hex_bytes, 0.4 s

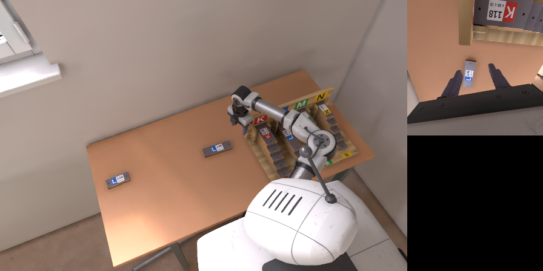R 109 1159 777, 1 100 0, 65 -1 -76, 60. Base. Camera 1322, -4 84 54, 100 5 0

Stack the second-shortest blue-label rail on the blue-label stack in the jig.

4DB679AF78077FEB3D743800800800
